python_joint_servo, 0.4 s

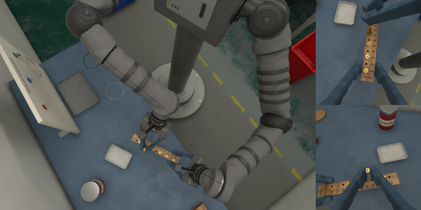R joints 98 -6 -114 88 -145 80 79, 577 154 124, 62 8 -78, 13 -99 0, 7. L joints 37 46 -27 90 -132 113 -95, 545 271 91, 3 -55 -83, -99 -12 4, 28. Camera 576 207 924, -21 -14 -97, -59 81 1
right.servo_j([1.708, -0.112, -1.991, 1.544, -2.537, 1.388, 1.379])
right.gripper.move(0.007)
left.servo_j([0.650, 0.795, -0.467, 1.577, -2.298, 1.964, -1.652])
left.gripper.move(0.028)

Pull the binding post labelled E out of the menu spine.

right.servo_j([1.530, -0.174, -2.034, 1.298, -2.530, 1.269, 1.309])
right.gripper.move(0.000)
left.servo_j([0.537, 0.750, -0.439, 1.515, -2.295, 1.828, -1.733])
left.gripper.move(0.000)
